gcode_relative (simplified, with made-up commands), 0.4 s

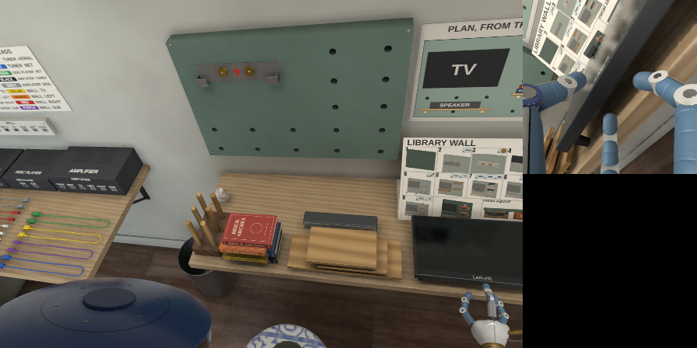R 362 -513 46, 100 0 -6, -6 -1 -100, 56, tips 0 -36 147, 31 18 147, -31 18 146. Base. Camera -198 -183 1186, 63 28 -73, 22 -96 -18

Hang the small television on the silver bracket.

G91 G1 X41.3 Y-3.7 Z-3.5 A0.0 B-0.5 C-0.2 S56.2
